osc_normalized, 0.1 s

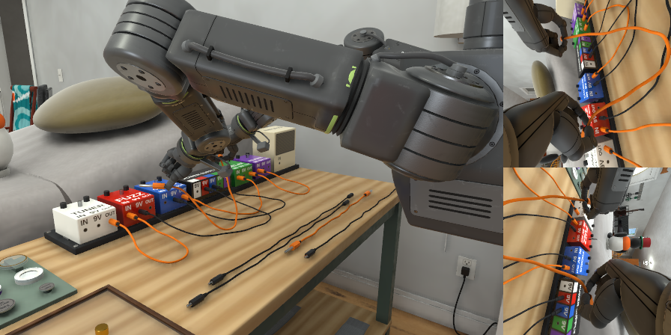R 632 -88 911, 46 -45 -77, 69 72 0, 0, tips 15 31 90, 16 46 91, 6 37 55, -9 36 48, -18 34 44. L 622 107 886, 47 44 -76, -67 74 1, 0, tips 15 -31 91, 16 -46 92, 6 -37 55, -8 -35 49, -18 -34 45. Base. Camera -15 619 1135, 59 -77 -25, -79 -61 -1

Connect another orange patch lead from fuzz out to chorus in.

[0.026, 0.040, -0.023, 0.000, 0.000, 0.113, 1.00, 0.000, 0.000, 0.000, 0.000, 0.000, 0.000, 0.000, 0.000, 0.000, 0.000, 0.000, 0.000, -0.002, 0.007, -0.006, 0.019, -0.029, -0.043, -0.005, 0.004, -0.103, 1.00, 0.000, 0.000, 0.000, 0.000, 0.000, 0.000, 0.000, 0.000, 0.000, 0.000, 0.000, 0.000, 0.000, 0.000, 0.000, 0.000, 0.000, 0.000]
